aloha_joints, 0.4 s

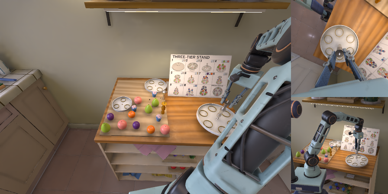R joints 59 22 17 91 -6 67 -165, 375 -362 187, 0 1 -100, 83 55 1, 29. Torso joints 327. Base. Camera 3 122 619, 73 -11 -67, -15 -99 0
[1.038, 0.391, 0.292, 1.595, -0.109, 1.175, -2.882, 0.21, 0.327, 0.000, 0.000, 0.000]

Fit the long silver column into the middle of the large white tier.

[1.039, 0.400, 0.288, 1.612, -0.116, 1.147, -2.883, 0.00, 0.327, 0.000, 0.000, 0.000]
